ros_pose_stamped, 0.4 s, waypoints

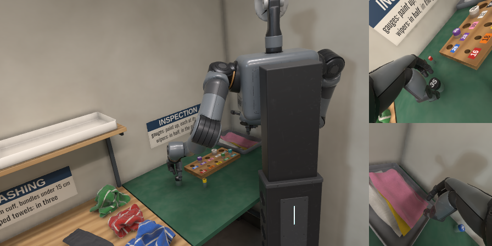R 511 5 113, 10 6 -99, 82 -56 5, 11, tips 17 27 124, 25 66 125, 6 43 74, -13 40 67. L 180 457 61, 0 0 -100, -95 -31 0, 52, tips 17 -12 124, 27 -81 125, 6 -81 124, -13 -40 67. Base. Camera -1007 341 770, 94 4 -34, -1 -99 -13
right_pose: {position: {x: 0.5115, y: 0.0053, z: 0.1129}, orientation: {x: -0.882, y: -0.467, z: -0.058, w: 0.003}}
right_gripper: {position: 0.0114}
right_thumb: {thumb_x: 0.0165, thumb_y: 0.0269, thumb_z: 0.1237}
right_index: {index_x: 0.0252, index_y: 0.0662, index_z: 0.1253}
right_middle: {middle_x: 0.0056, middle_y: 0.0435, middle_z: 0.0744}
right_ring: {ring_x: -0.0131, ring_y: 0.0401, ring_z: 0.0669}
left_pose: {position: {x: 0.1804, y: 0.4570, z: 0.0612}, orientation: {x: 0.809, y: -0.588, z: 0.003, w: 0.001}}
left_gripper: {position: 0.0520}
left_thumb: {thumb_x: 0.0170, thumb_y: -0.0124, thumb_z: 0.1236}
left_index: {index_x: 0.0266, index_y: -0.0809, index_z: 0.1249}
left_middle: {middle_x: 0.0056, middle_y: -0.0810, middle_z: 0.1243}
left_ring: {ring_x: -0.0131, ring_y: -0.0402, ring_z: 0.0666}
base: {forward: 0.0000, left: 0.0000, turn_left: 0.000}

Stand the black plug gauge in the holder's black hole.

right_pose: {position: {x: 0.5113, y: 0.0055, z: 0.1130}, orientation: {x: -0.883, y: -0.466, z: -0.059, w: 0.002}}
right_gripper: {position: 0.0117}
right_thumb: {thumb_x: 0.0166, thumb_y: 0.0265, thumb_z: 0.1240}
right_index: {index_x: 0.0248, index_y: 0.0663, index_z: 0.1252}
right_middle: {middle_x: 0.0056, middle_y: 0.0435, middle_z: 0.0745}
right_ring: {ring_x: -0.0133, ring_y: 0.0401, ring_z: 0.0670}
left_pose: {position: {x: 0.1813, y: 0.4567, z: 0.0405}, orientation: {x: 0.809, y: -0.588, z: 0.003, w: 0.001}}
left_gripper: {position: 0.0522}
left_thumb: {thumb_x: 0.0171, thumb_y: -0.0122, thumb_z: 0.1236}
left_index: {index_x: 0.0267, index_y: -0.0811, index_z: 0.1249}
left_middle: {middle_x: 0.0056, middle_y: -0.0811, middle_z: 0.1243}
left_ring: {ring_x: -0.0131, ring_y: -0.0401, ring_z: 0.0670}
base: {forward: 0.0001, left: 0.0000, turn_left: 0.000}
